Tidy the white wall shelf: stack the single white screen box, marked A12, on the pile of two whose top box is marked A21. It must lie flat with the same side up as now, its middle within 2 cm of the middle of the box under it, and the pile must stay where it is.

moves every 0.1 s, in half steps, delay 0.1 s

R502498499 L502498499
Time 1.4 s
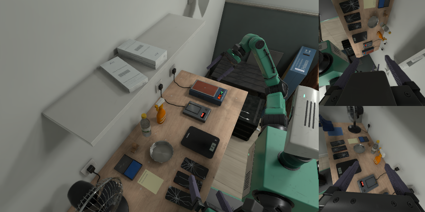C549 R566653440428564473451481585080e648666417 L528628290500565576415460535080e563643212

L500500500501500502500
L499502505503500505500
L494504513506500510500
L486506520509498518500
L479506531512498523500
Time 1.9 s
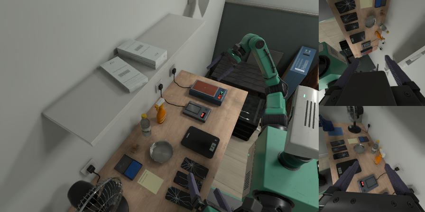C549 R566653440428564473451481585080e648666417 L526628293496563578418454533080e561645212

L474506542515498528500
L470504551514498531500
L469498554513496534500
L467496557513494534500
L463494559513494534500
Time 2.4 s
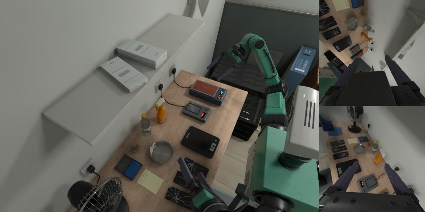C549 R566653440428564473451481585080e648665417 L518630306478549584434429524080e558652212

L461490563512496532500
L459486567512494532500
L455482572513492534500
L453478577512492535500
L455474581511492533500
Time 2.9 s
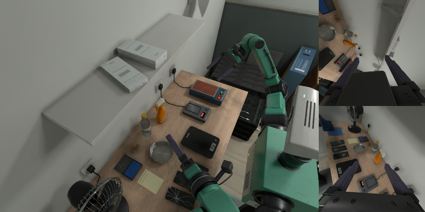C549 R566653440428564473451481585080e648666417 L506627325461530587459410512080e543658220

L456470582509490534500
R505498497 L455468581508490533500
L455466581509490530500
L455470576508488528500
L459472567506490525500
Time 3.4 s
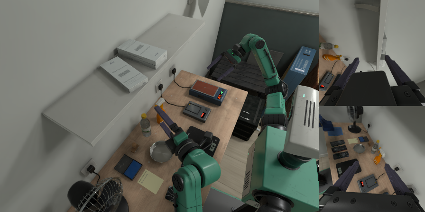C549 R566653440428564473451481585080e648666417 L494619348448510585487401503080e525659240

L469478549504492519500
L479484531504494511500
L488490512503496505500
L496494500502498503500
hold
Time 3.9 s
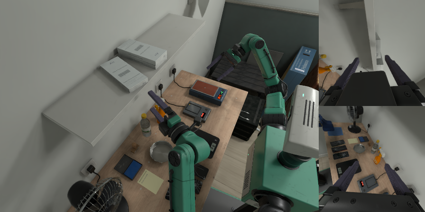C549 R566654441428564473451481585080e648666417 L488615360443501582499400500080e520657252

hold
hold
hold
L501498497
L501498497
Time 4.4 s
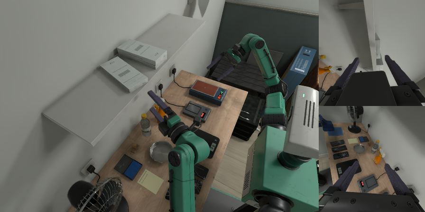C549 R566654441428564473451481585080e648666417 L488614359443500582500400500080e520657252

L497498499
L491496505500498500500
L478492518500496500500
L466490532499494498500
L459492544498494501500
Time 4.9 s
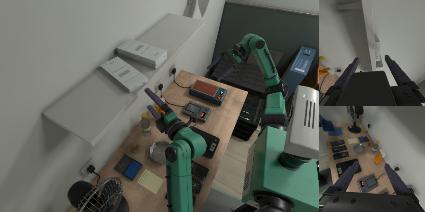C549 R566653440428564473451481585080e648666417 L484613363441500581500400500080e519657255

L456494550500494500500
L456496550
L459498548
L467500538
L478500525
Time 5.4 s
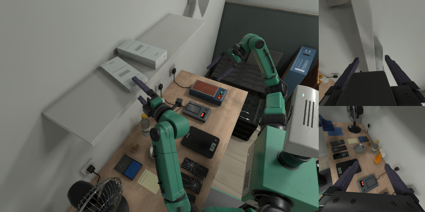C549 R566654441428564473451481585080e648666417 L471613378439501579499400501080e518653270

L488504514
L492508507
L498508501
hold
hold
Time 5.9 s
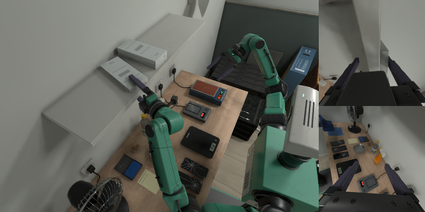C549 R566654441428564473451481585080e648666417 L468615381439501579499400501080e518653275

hold
hold
hold
L502496492
hold
L503496493
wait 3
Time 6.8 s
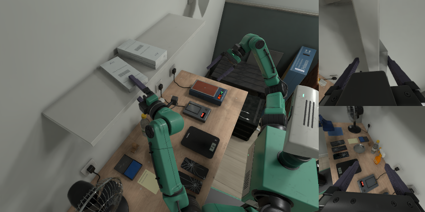C549 R566654441428564473451481585080e648666417 L469614381439501579499400501080e518653274

L502500496
L502502496498498501500
L501502497
L502502496
L506504491
L511504484
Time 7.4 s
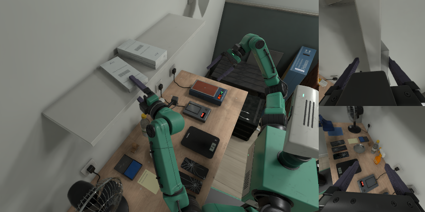C549 R566654441428564473451481585080e648666417 L469615381438501579500400501080e518654274

L515504479
L519502477
L521502476
L521504476
L517504478
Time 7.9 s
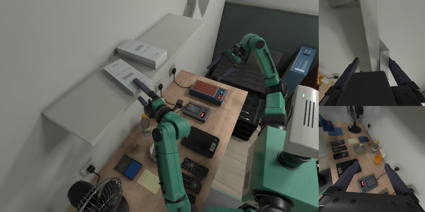C549 R566654440428564473451481585080e648666417 L473615376438501579500400501080e518655269

L515504482
L511504487
hold
hold
L501494497500500500500
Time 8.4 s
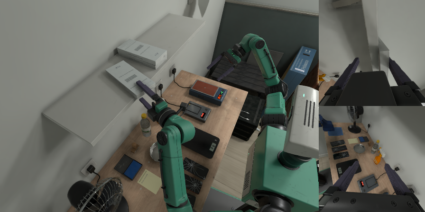C549 R566654441428564473451481585080e648666417 L476615373438501578500400501080e518655266

L501490495
L508482490502502499500
L514478485502502499492
L518476480
L520476479500500500465
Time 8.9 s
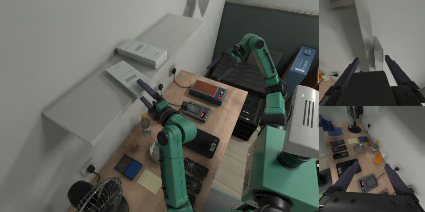C549 R566654441428564473451481585080e648666417 L478612372439500579500400500080e518654266

L511476484
L506480491
hold
L506480491
hold
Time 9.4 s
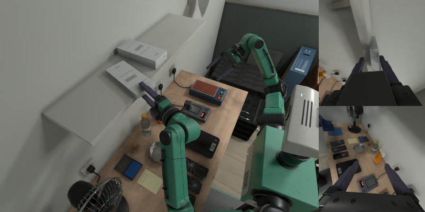C549 R566654441428564473451481585080e648666417 L479610370439503579497400502048e518652265

L506480491
L506480491503500505522
L508480490
L509480488
L512480486
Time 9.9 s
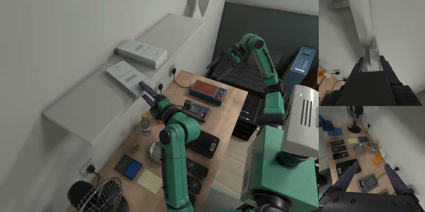C549 R565654441428564473451481585080e648666417 L479610370439504579497400503049e518651265

L515482482
L516480481506500506500
hold
L505506492
hold
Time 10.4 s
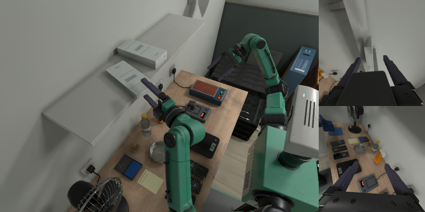C549 R567653440428563473451480585080e648666417 L482606367439500579500400500070e518651264

hold
hold
hold
hold
hold
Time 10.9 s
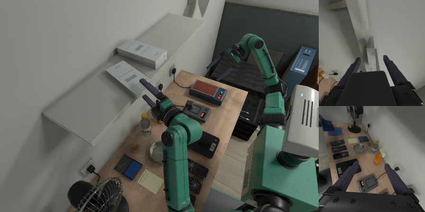C549 R566654441428564473451481585080e648666417 L481608369439501579499400500070e518652264

hold
hold
L497502502
L497502502
hold
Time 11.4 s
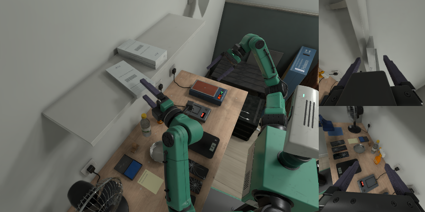C549 R566654441428564473451481585080e648666417 L481608369439501579499400500070e518652264

hold
hold
hold
L503498493
L506498494501500502500
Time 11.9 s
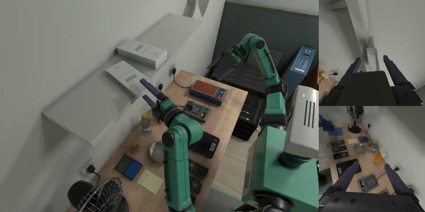C549 R566653440428564473451481585080e648666417 L481608369439501579500400500070e518652264

L506498494
hold
hold
L502498496500500500494
hold
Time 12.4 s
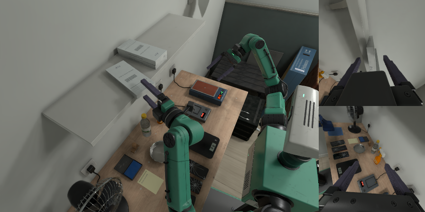C549 R566654440428564473451481585080e648666417 L481608368439500579500400500070e518652264

L502498496500500500494
hold
L502498496500500500494
hold
L502498496500500500494
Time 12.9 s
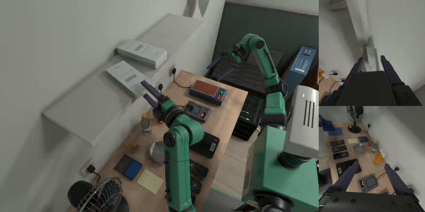C549 R566654441428564473451481585080e648666417 L482608368439500579500400500054e518652264

hold
L500498496503500501494
hold
L502498496500500500494
hold
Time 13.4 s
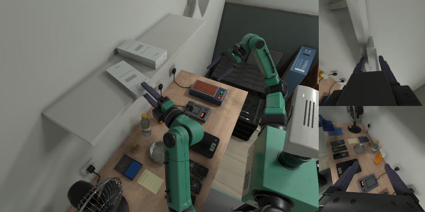C549 R566654441428564473451481585080e648666417 L481608368439499579500400499036e518652264

L502498496500500500494
hold
L502498496500500500494
hold
L501498495500500500494
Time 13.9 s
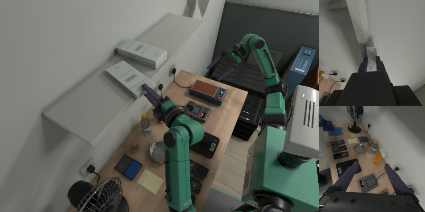C549 R566654441428564473451481585080e648666417 L482607368439500579500400500024e518652264

hold
L501498497500500500494
hold
L502498496500500500494
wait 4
L505498492
